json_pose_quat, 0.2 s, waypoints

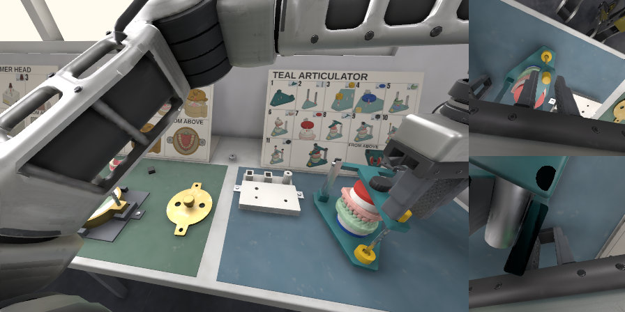R 509 -209 23, 0 0 -100, 71 70 0, 22. L 338 -119 149, 0 0 -100, -43 91 0, 26. Base. Camera 121 36 327, 75 33 -57, 40 -91 0
{"right": {"position": [0.509, -0.209, 0.023], "rotation": [0.000, -0.387, -0.922, 0.001], "gripper": 0.022}, "left": {"position": [0.338, -0.119, 0.149], "rotation": [0.001, 0.218, -0.976, 0.000], "gripper": 0.026}, "base": [0.000, 0.000, 0.000]}

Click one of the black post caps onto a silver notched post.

{"right": {"position": [0.509, -0.209, 0.057], "rotation": [0.000, -0.387, -0.922, 0.000], "gripper": 0.000}, "left": {"position": [0.339, -0.093, 0.169], "rotation": [0.001, 0.230, -0.973, 0.000]}}
